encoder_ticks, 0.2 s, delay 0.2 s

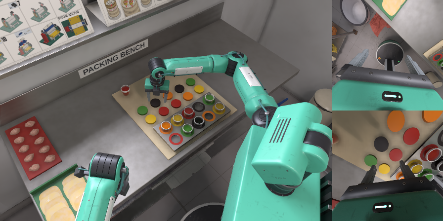R joints 66 65 -63 103 -99 96 -70, 558 -405 110, 0 0 -100, -96 -27 0, 70. L joints 101 40 -84 116 -76 98 -102, 483 134 261, 0 0 -100, 0 -100 0, 110. Torso joints 640. Base. Camera 261 348 1083, 19 -57 -80, -94 -35 3
2794,2784,1328,3224,923,3146,1254,70,3201,2498,1093,3372,1181,3162,890,110,640,0,0,2048

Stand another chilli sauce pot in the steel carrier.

2845,2656,1316,2966,870,3150,1117,70,3202,2498,1094,3372,1181,3162,890,110,640,0,0,2048
